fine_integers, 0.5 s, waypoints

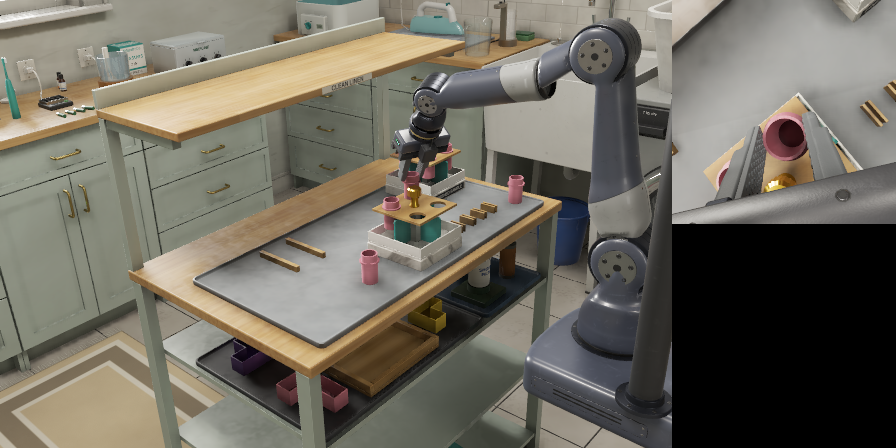R 549 -5 173, 43 -18 -89, -38 -92 0, 33. Base. Camera -414 1158 761, 65 -63 -42, -71 -70 -5
54946,-496,17301,29055,-5767,7105,3283,0,0,0

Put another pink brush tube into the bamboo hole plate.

54946,-496,13901,29090,-5580,7066,2785,-7,1,1
